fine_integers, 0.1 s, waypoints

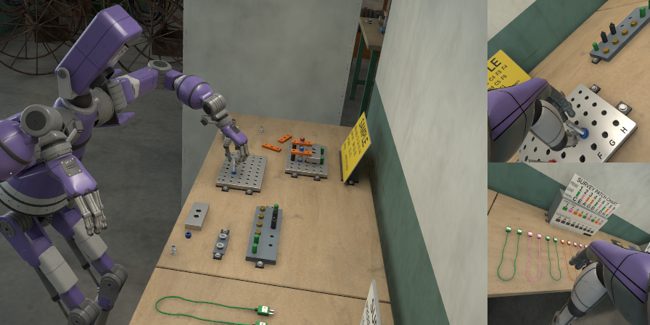R 375 -406 318, 0 0 -100, 92 -38 0, 96, tips 15 -12 123, 21 106 124, 4 106 125, -13 107 122. L 462 393 83, -1 0 -100, -100 8 1, 23, tips 15 -29 124, 24 -67 125, 6 -67 125, -10 -40 65. Base. Camera 939 -1139 954, -24 84 -48, 95 31 7
37474,-40627,31849,-26103,-17447,-61,9600,1495,-1205,12306,2110,10565,12424,396,10633,12532,-1253,10669,12162,46230,39340,8311,21292,-22971,-137,2318,1526,-2870,12355,2355,-6693,12496,613,-6682,12473,-972,-4000,6514,0,0,0

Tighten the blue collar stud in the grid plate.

37537,-40567,31900,-26102,-17447,-62,9600,1492,-1200,12307,2112,10562,12425,393,10631,12533,-1256,10666,12164,46409,39358,8307,25278,-18651,-16,2733,1536,-2527,12429,2353,-6806,12491,613,-6805,12469,-973,-3998,6544,-4,-19,4
